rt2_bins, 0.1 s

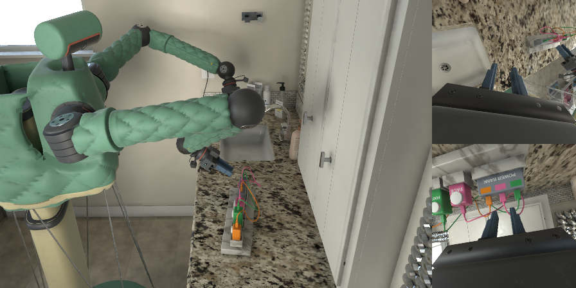R 616 -31 167, 79 -26 -56, 30 96 -2, 26. L 723 352 249, 14 -58 -80, -64 -68 37, 30. Base. Camera 372 -1354 1074, 12 86 -50, 99 -15 -2

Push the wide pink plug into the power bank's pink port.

0 124 129 143 129 128 128 107 128 128 128 128 128 128 186 128 128 128
